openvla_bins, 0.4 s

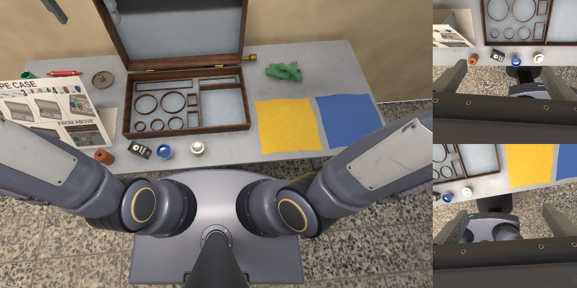R 169 -282 334, 0 36 93, 100 0 0, 110. L -283 -283 431, 0 36 93, 100 0 0, 110. Base. Head 0 69. Camera 780, 0 -36 -93

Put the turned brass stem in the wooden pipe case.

129 128 128 128 128 128 255 128 128 128 128 128 128 255 172 71 141 128 128
